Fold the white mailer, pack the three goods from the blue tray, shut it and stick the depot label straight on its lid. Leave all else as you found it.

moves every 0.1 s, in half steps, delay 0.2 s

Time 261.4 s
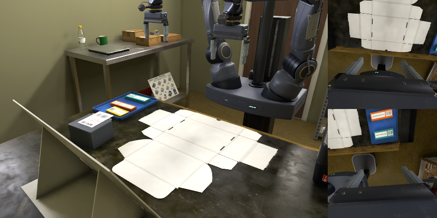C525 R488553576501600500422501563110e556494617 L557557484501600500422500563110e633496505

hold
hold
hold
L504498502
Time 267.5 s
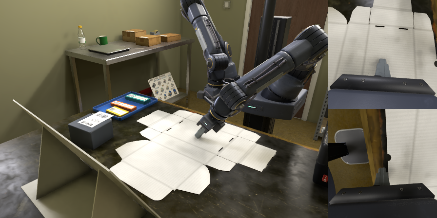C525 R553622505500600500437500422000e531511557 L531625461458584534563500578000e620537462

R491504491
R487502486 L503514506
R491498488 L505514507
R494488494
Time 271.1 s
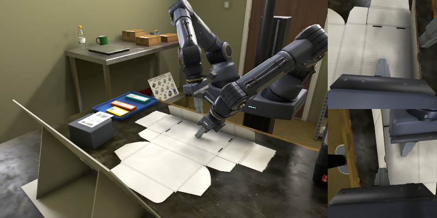C525 R536608484517597486437500422000e520517563 L531625461458584533563501578000e621537462

R446494623497500496500
R453508611
R466532588499500497500
R483560557
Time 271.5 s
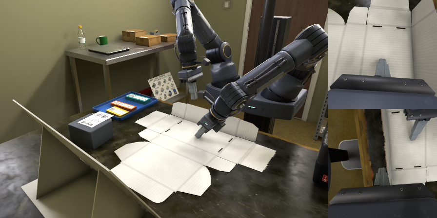C525 R531603503517598486437499422000e521508583 L531625461458584533563501578000e621537462

R497580523
R505570503
R506534497
hold
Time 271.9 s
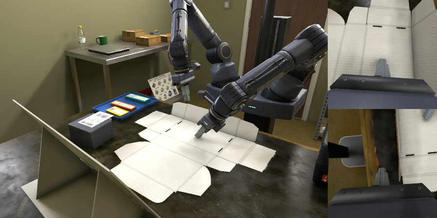C525 R525612519518597485437500423000e519509589 L531625461458584533563501578000e621537462

hold
hold
R464502483500498500500
R429506463500496500500
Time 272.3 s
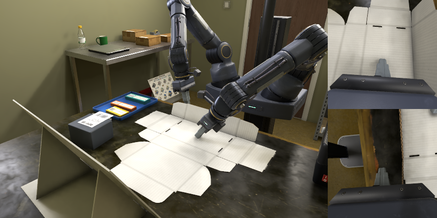C525 R526619518518597485437500423000e517511587 L531625461458584533563501578000e621536462

R419506456
R439502458500498500500
R452498451
R465498442e480536462
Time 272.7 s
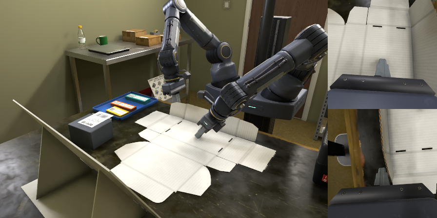C525 R513620511519597485438500421000e512516584 L531625461458584533563501578000e621536462

R482498433
R500500434
R518500437
R532500442
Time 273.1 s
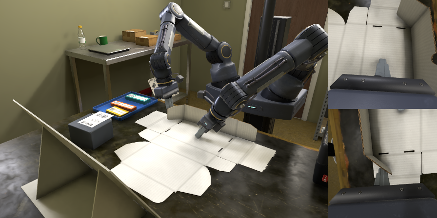C525 R507620499519597486439501421000e508524576 L531625461458584533563501578000e621536462

R542498452
R549498465
R557498479
R558500490
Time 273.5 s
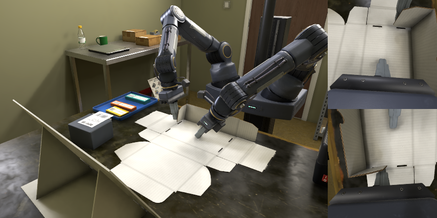C525 R513620488519597486438500421000e510527566 L531625461458584533563501578000e621536462

R556498501
R551498512
R546498520
R536494522
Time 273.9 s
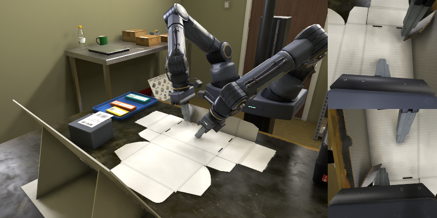C525 R524620486519597486439500421000e513524562 L531625461458584533563501578000e621536462

R506470506
R479440489
R464422483500502500500
R459424487500510500500
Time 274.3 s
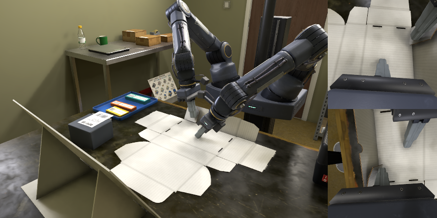C525 R530618488519597485438500421000e516521564 L531625461458584533563501578000e621537462

R438444489506538501500
R411468488512568502500
R398488487515586501500
R397500489515592501500
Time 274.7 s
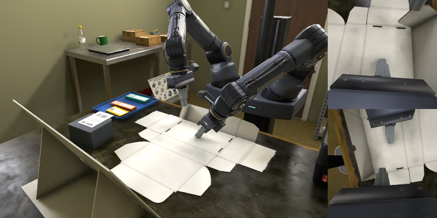C525 R520603485517597485430501429000e517517567 L531625461458584533563501578000e621537462

R392504489517596502500
R395508488516596504500
R405530487514590503500
R413558484514586503500
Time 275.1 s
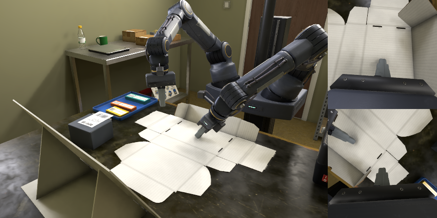C525 R495602482506599490400506495000e518520560 L531625461458584533563501578000e621536462

R425588482514578503500
R443594483511564504500
R466566491505540503500
hold
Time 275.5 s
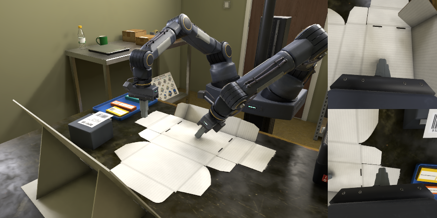C525 R478616479501600499415502552000e517534547 L531625461458584533563501578000e621536462

R499500502499502502500
hold
hold
hold
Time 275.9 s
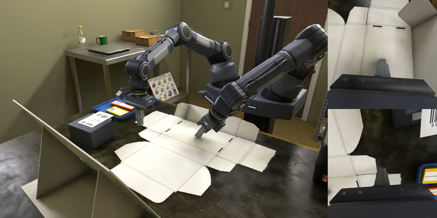C525 R475621478500600500421500562000e516542542 L531625461458584533563501578000e621536462

R503514499
R505528498
R505530498
R506518497
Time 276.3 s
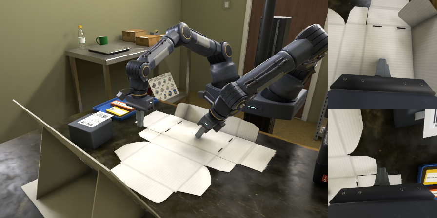C525 R475623478500600500421500562000e516542542 L531625461458584533563501578000e621536462

R512510495
R516502491
R516500491
R510492494
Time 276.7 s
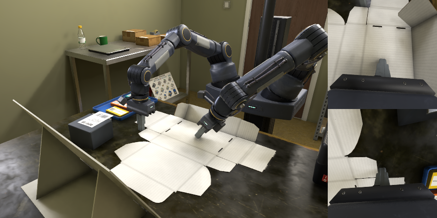C525 R476626477499600500421499562000e516544541 L531625461458584533563501578000e621536462

R509480496
R512468495
R516462491
R516462491
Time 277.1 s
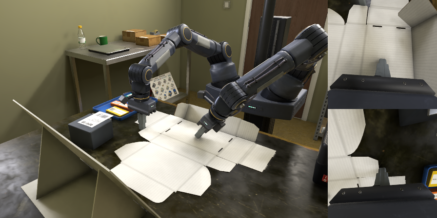C525 R477624477499600501421499562000e517543540 L531625461458584533563501578000e621536462

R502488501
R489518512e482516508
R486538513
R493540508
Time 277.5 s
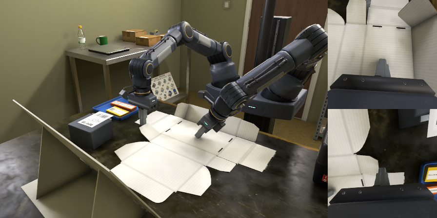C525 R477620476499600500421499562000e518541541 L531625461458584533563501578000e621536462

R509524496
R517506489
R521486486
R518470487
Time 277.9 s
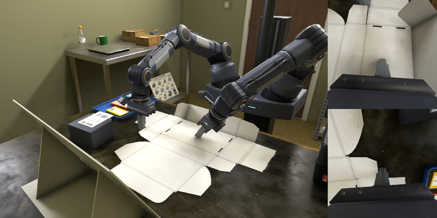C525 R477626477500600500421500562000e515544541 L531625461458584533563501578000e621536462

R525456484497500496500
R532448479497500494500
R544448469493500492500
R554454463491500488500
